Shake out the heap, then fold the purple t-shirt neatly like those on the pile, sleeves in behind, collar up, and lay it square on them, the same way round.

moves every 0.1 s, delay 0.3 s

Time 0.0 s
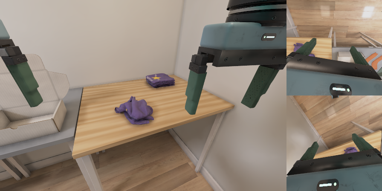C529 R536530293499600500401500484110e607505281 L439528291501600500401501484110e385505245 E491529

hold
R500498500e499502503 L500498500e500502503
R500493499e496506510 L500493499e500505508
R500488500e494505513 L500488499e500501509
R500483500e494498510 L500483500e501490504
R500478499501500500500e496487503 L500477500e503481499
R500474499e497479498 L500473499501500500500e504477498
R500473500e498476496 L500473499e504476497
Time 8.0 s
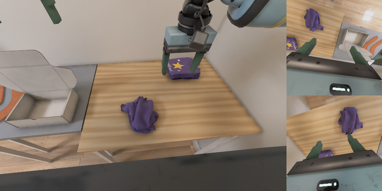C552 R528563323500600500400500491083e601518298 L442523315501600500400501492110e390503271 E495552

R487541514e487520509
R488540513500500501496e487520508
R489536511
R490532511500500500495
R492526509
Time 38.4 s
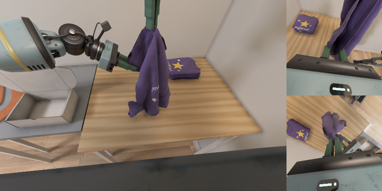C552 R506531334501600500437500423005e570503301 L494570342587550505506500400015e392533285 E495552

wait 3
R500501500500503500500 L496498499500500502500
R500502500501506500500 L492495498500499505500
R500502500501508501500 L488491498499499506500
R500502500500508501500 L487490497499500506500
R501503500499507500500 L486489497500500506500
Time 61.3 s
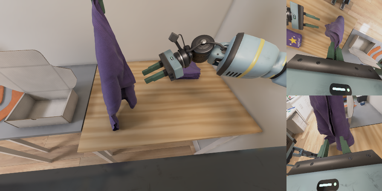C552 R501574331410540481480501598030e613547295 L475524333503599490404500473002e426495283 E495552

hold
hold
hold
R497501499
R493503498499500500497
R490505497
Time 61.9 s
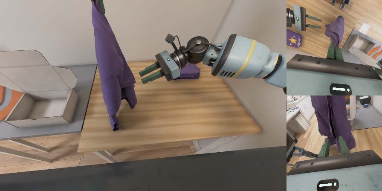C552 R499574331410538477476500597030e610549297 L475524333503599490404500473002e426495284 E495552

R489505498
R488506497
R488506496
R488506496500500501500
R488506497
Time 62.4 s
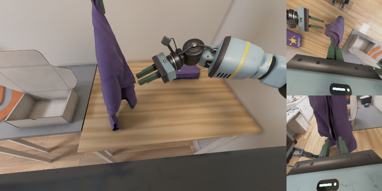C552 R495576330410538477476501597027e608550298 L475524333503599490404500473002e426495284 E495552

R490505498
R493503498
R496502498
hold
hold
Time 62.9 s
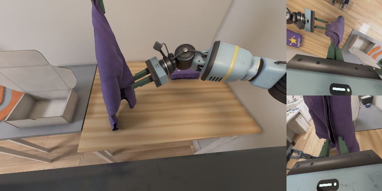C552 R488579328410537477475501597027e604552300 L475524333503599490404500473002e426495284 E495552

hold
R500500501500500500473
hold
hold
hold
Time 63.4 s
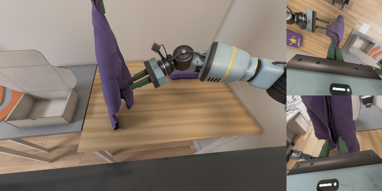C552 R487580327410537477475501597027e603552301 L475524333503599490404500473002e426495284 E495552

hold
hold
hold
hold
hold
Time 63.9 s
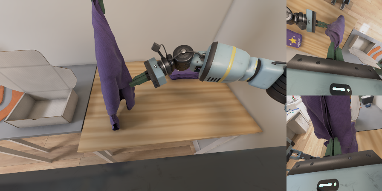C552 R487580328410537477475501597002e603552301 L475524333503599490404500473002e426495284 E495552

hold
hold
hold
hold
hold
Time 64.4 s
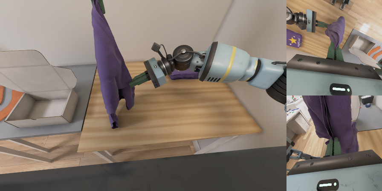C552 R487580328410537477475501597002e603552301 L475524333503599490404500473002e426495284 E495552

hold
hold
hold
hold
hold
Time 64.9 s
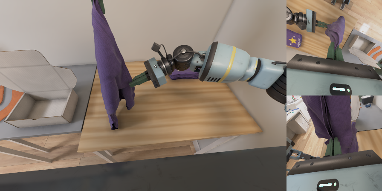C552 R487580328410537477475501597002e603552301 L475524333503599490404500473002e426495284 E495552

hold
hold
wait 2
R503499501501500497500 L499500500500495500500
R507498502502501495500 L499500499499491499500
R509496502502501494500 L499501499499489499500
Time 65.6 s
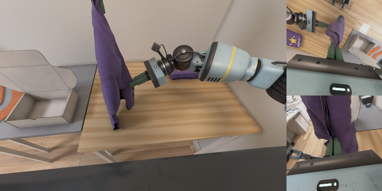C552 R487580328410537477475501597002e603552301 L475524333503599490404500473002e426495284 E495552

R511495502501501494500 L499502500499489499500
R512494504501501494500 L499501500499489499500
R513493504501501494500 L498501500499488498500
R513491504502501494500 L498501499500488498500
R514490504502501494500e506480496 L497502499500488499500e493497496
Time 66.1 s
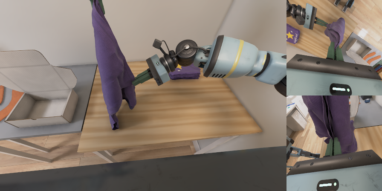C552 R491578329413545479477500597002e605547300 L475524333506599489409501459002e424495283 E495552

R514490504501501494500 L498502500499489499500
R514490504501502494500 L498501500499489499500
R513489504502502493500 L497501500499488499500
R513486504502501492500 L497502500499488499500
R514484504501501491500 L497502499499489498500
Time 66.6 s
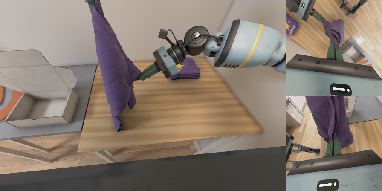C552 R499573331418555482479500598002e608537298 L474525333510599490420502440002e421494282 E495552

R516483504501502491500 L497502500500489498500
R516481504502502491500 L497502500500489499500
R516479504502501491500 L497502500499489499500
R515478504501501491500 L496502500499488499500
R514478504501501491500 L496502500499488499500e493497495
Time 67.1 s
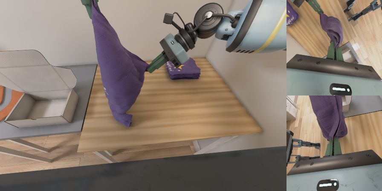C552 R506565333427567487482500598002e610527296 L472526332515598491435503424002e416494281 E495552

R513479503501501491500 L497502500499489499500e494496494
R513479503502502492500 L497502499499489499500
R511480503502502492500 L497502500499488499500
R509480503501501491500e492480496 L497501500500488499500
R507482503501501491500e489479497 L497502500500489498500
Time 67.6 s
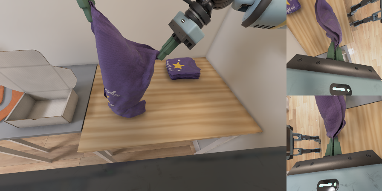C552 R515553335439579490485500599002e609517293 L470527333518598493453502412002e413493279 E495552

R506482503501501492500 L497502500499489498500
R506482502501501492500 L498502500499489499500
R507482502501501492500 L498501501499489499500
R506482502501501492500 L497501501499488499500
R505483502501501493500 L497502500499488499500
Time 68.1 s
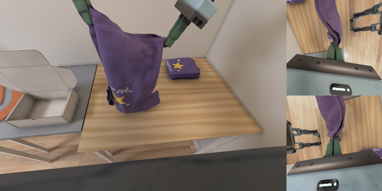C552 R520543337452587494487500599002e605507291 L469529333522597496473502404002e409493277 E495552

R505484502501501493500 L498501500500489499500
R505486502501501492500 L499501500500489498500
R504489502501501492500 L499501500499488498500
R502491501501501493500 L498501500499489499500
R501495500500501495500 L499500500499494500500
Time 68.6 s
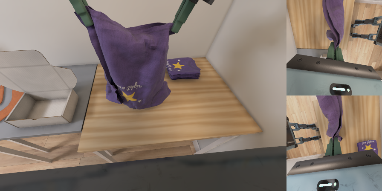C552 R523533338465593496489500599002e599500290 L467529333524597500495501400002e406493275 E495552

L500500500500498500500
R501501501500500500500
hold
R500500500
hold
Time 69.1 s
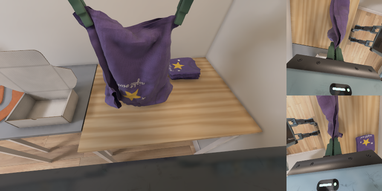C552 R524529338475597497491500600002e594496290 L467530333526597502509500400002e404492273 E495552

hold
hold
hold
hold
hold
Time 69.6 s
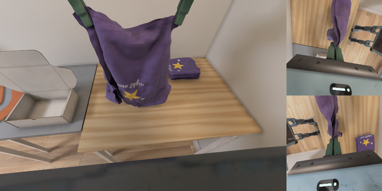C552 R524530338475597497490500600002e594496290 L467530333526597502509500400002e404492273 E495552

hold
hold
hold
hold
hold
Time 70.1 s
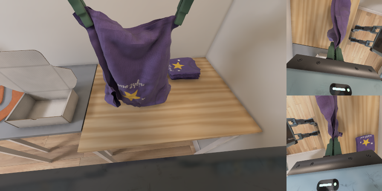C552 R524530338474597497490500600002e594496290 L467530333526597502509500400002e404492273 E495552

hold
hold
hold
hold
hold
